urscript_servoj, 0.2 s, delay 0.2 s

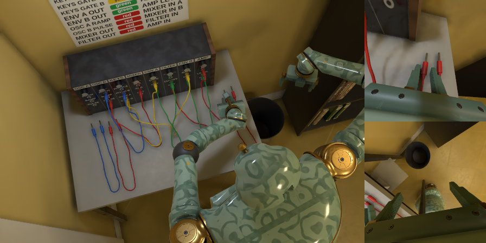R joints 108 77 -118 106 -118 86 -135, 414 -435 924, 0 -1 -100, -66 -75 1, 110. L joints 74 -17 -114 58 40 -63 -68, 533 -181 824, 71 -25 -66, -32 -95 2, 23. Torso joints 337. Base. Camera 20 225 2227, 34 -12 -93, -46 -89 -6
servoj([1.8785, 1.3418, -2.0602, 1.8491, -2.0596, 1.5086, -2.3521]) # right
rq_move(0) # right
servoj([1.2843, -0.2990, -1.9896, 1.0195, 0.6940, -1.1051, -1.1805]) # left
rq_move(201) # left
set_torso([0.337])
set_base([0.000, 0.000, 0.0000])

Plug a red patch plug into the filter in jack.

servoj([1.8733, 1.3362, -2.0609, 1.8394, -2.0541, 1.5022, -2.3543]) # right
servoj([1.2296, -0.3287, -1.9720, 0.9034, 0.6461, -1.0306, -1.2450]) # left
set_torso([0.338])
